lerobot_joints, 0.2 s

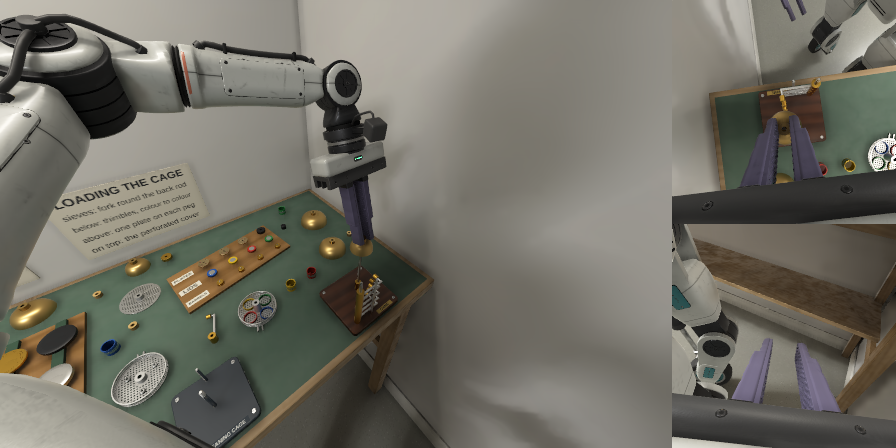R joints -12 59 -43 95 -44 41 -124, 243 -161 703, 13 88 -46, 99 -14 0, 30. L joints 115 29 -115 79 133 -79 101, 493 107 1045, -16 -28 -95, -86 50 0, 15. Torso joints 382. Base. Camera 150 31 1361, 72 28 -64, 36 -93 0
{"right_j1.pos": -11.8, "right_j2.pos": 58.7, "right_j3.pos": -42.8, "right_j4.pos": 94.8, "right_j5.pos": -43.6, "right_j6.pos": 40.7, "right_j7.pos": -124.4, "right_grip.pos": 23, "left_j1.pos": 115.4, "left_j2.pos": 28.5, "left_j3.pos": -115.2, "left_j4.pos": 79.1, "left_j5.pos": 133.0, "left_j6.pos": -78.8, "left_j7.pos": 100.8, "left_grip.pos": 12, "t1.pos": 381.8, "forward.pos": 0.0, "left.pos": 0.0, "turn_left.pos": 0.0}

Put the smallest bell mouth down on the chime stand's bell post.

{"right_j1.pos": -11.7, "right_j2.pos": 58.7, "right_j3.pos": -42.9, "right_j4.pos": 94.8, "right_j5.pos": -43.6, "right_j6.pos": 40.7, "right_j7.pos": -124.4, "right_grip.pos": 23, "left_j1.pos": 112.6, "left_j2.pos": 28.9, "left_j3.pos": -115.7, "left_j4.pos": 80.3, "left_j5.pos": 131.1, "left_j6.pos": -75.9, "left_j7.pos": 100.7, "left_grip.pos": 0, "t1.pos": 381.8, "forward.pos": -0.1, "left.pos": 0.0, "turn_left.pos": 0.0}
